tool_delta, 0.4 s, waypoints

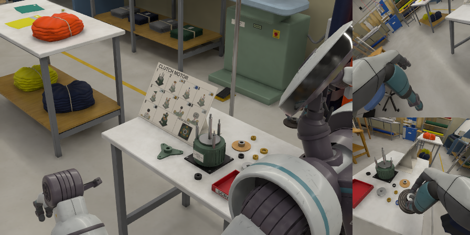R 506 955 1671, -25 94 -25, -69 1 73, 13, tips 22 35 153, 24 80 154, 9 56 79. L -348 923 982, 0 100 0, 69 0 -73, 119, tips 21 13 152, 30 -130 154, 6 -130 154. Base. Camera 1924, 0 49 87, 100 0 0

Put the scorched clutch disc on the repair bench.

R450491600500500500487t502517495i502484495m500499501 L500499500500500500500 B500500500
